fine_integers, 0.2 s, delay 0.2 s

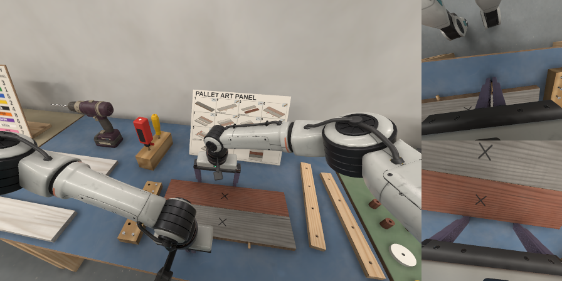R 562 -25 15, 14 -3 -99, 14 99 -1, 128. L 332 58 15, 14 -2 -99, 13 99 0, 6. Base. Head 0 40. Camera 155 0 575, 77 0 -64, 0 -100 0
56239,-2545,1513,2080,29937,-255,12777,33216,5763,1543,1978,29904,-145,623,0,0,0,-10,6987

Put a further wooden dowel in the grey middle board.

56139,-2445,1513,2080,29941,-255,12777,34028,5653,1526,1971,29898,-140,0,1,-7,-2,-23,6987
